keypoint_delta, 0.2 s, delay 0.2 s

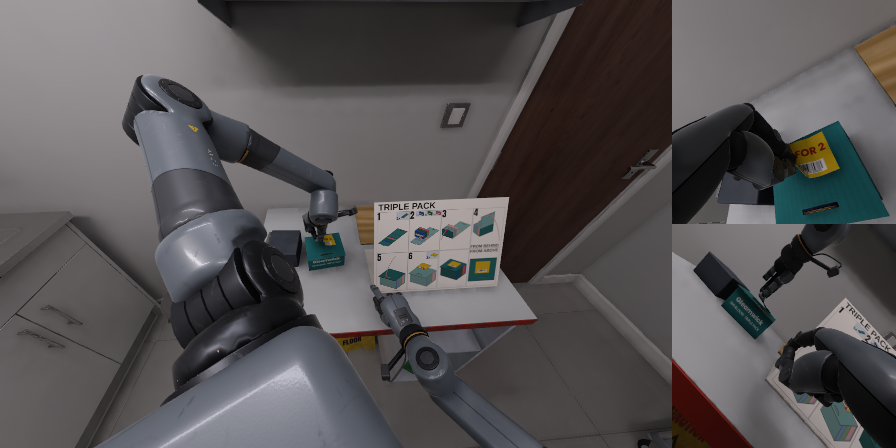R 140 623 315, -2 85 53, -29 -51 81, 0, tips 36 77 95, 29 110 120, 6 40 65, -13 37 59. L -59 558 541, 0 100 -6, 42 -5 -91, 0, tips 17 -39 123, 24 -50 125, 6 -54 122, -14 -43 56. Base. Head 57 43. Camera 672, 0 68 73, 100 0 0

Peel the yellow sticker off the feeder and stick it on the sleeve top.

R500500500t500500500i500500500m500500500r500500500 L504503501500500500500500500t503487496i499510497m500502499r500500500 B500500500
